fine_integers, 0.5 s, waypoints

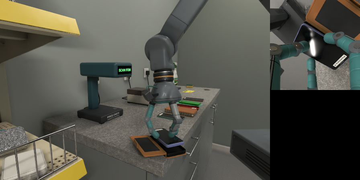R 158 406 49, -18 -6 -98, 94 29 -19, 41, tips 0 -20 142, 32 8 146, -31 9 146. Camera -279 528 248, 99 -6 -16, -6 -100 0
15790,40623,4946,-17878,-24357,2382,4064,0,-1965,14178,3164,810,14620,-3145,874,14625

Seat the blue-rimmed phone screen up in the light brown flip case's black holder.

15718,40255,4506,-18192,-24177,2096,2580,0,-1948,14172,760,408,13769,-771,440,13751
